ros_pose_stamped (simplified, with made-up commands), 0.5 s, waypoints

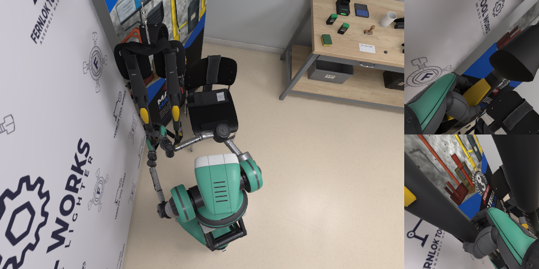R 579 223 1006, 64 66 -39, 67 -73 -14, 39, tips 14 20 124, 21 72 125, 4 76 125, -13 74 121, -27 69 109. L 640 182 725, 53 -85 -4, -85 -52 -11, 30, tips 17 -25 124, 21 -70 125, 4 -70 125, -12 -69 122, -28 -67 109. Base. Camera -19 242 2409, 30 -20 -93, -39 -92 7
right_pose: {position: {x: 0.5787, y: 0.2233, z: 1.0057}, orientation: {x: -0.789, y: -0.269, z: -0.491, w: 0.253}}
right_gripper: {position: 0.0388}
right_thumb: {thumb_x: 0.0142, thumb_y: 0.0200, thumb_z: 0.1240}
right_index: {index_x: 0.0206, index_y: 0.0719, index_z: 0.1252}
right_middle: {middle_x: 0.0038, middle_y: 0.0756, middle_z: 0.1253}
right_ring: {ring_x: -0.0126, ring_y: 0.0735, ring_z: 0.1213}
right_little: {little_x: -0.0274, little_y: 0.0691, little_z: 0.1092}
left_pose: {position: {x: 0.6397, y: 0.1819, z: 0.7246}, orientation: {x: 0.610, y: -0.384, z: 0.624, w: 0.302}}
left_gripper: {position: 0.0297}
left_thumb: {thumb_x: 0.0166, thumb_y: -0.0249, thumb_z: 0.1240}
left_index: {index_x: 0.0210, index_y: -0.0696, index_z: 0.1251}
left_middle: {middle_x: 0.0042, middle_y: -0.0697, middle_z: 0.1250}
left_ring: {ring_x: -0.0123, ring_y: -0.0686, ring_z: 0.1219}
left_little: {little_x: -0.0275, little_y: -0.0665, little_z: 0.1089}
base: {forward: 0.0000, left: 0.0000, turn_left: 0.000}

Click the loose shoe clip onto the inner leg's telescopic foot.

right_pose: {position: {x: 0.5781, y: 0.2230, z: 1.0123}, orientation: {x: -0.788, y: -0.268, z: -0.491, w: 0.256}}
right_gripper: {position: 0.0238}
right_thumb: {thumb_x: 0.0190, thumb_y: 0.0578, thumb_z: 0.1101}
right_index: {index_x: 0.0200, index_y: 0.0511, index_z: 0.1191}
right_middle: {middle_x: 0.0048, middle_y: 0.0600, middle_z: 0.1210}
right_ring: {ring_x: -0.0119, ring_y: 0.0676, ring_z: 0.1201}
right_little: {little_x: -0.0273, little_y: 0.0689, little_z: 0.1092}
left_pose: {position: {x: 0.6397, y: 0.1821, z: 0.7114}, orientation: {x: 0.610, y: -0.384, z: 0.624, w: 0.302}}
left_gripper: {position: 0.0150}
left_thumb: {thumb_x: 0.0173, thumb_y: -0.0625, thumb_z: 0.1079}
left_index: {index_x: 0.0203, index_y: -0.0479, index_z: 0.1181}
left_middle: {middle_x: 0.0042, middle_y: -0.0575, middle_z: 0.1210}
left_ring: {ring_x: -0.0125, ring_y: -0.0626, ring_z: 0.1200}
left_little: {little_x: -0.0275, little_y: -0.0664, little_z: 0.1089}
